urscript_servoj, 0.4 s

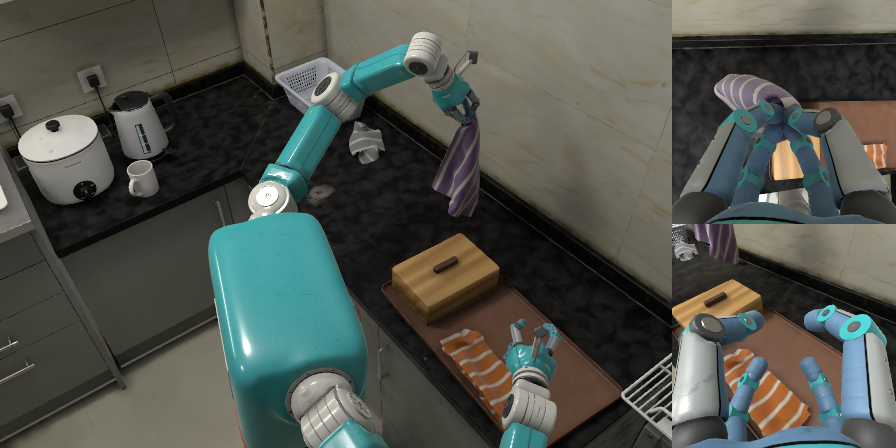R joints 37 85 -26 128 105 -23 122, 461 -198 272, 52 81 -29, 48 -55 -69, 47, tips 0 -30 123, 31 0 123, 0 31 123, -30 0 123. L joints 107 67 -51 89 -94 103 15, 537 289 450, 54 1 -84, 73 -49 47, 2, tips 0 7 123, 9 0 124, 0 -8 124, -6 0 124. Torso joints 331. Base. Camera -28 -786 1259, 15 71 -69, 96 -27 -7
servoj([0.6541, 1.4753, -0.4464, 2.2412, 1.8374, -0.4012, 2.1237]) # right
rq_move(159) # right
set_thumb([0.000, -0.030, 0.123]) # right
set_index([0.031, 0.000, 0.123]) # right
set_middle([0.000, 0.031, 0.123]) # right
set_ring([-0.030, 0.000, 0.123]) # right
servoj([1.8594, 1.1754, -0.8950, 1.5488, -1.6343, 1.8037, 0.2700]) # left
rq_move(251) # left
set_thumb([0.000, 0.007, 0.123]) # left
set_index([0.009, 0.000, 0.124]) # left
set_middle([0.000, -0.008, 0.124]) # left
set_ring([-0.006, 0.000, 0.124]) # left
set_torso([0.331])
set_base([0.000, 0.000, 0.0000])

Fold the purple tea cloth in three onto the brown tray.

servoj([0.6665, 1.4713, -0.5241, 2.2691, 1.6909, -0.3375, 2.2258]) # right
set_ring([-0.031, 0.000, 0.123]) # right
servoj([1.9578, 1.0770, -0.9963, 1.5411, -1.6169, 1.7741, 0.6192]) # left
rq_move(255) # left
set_thumb([0.000, -0.027, 0.092]) # left
set_index([-0.035, 0.000, 0.073]) # left
set_middle([0.000, 0.036, 0.072]) # left
set_ring([0.034, 0.000, 0.074]) # left
set_base([0.000, 0.000, -0.0001])
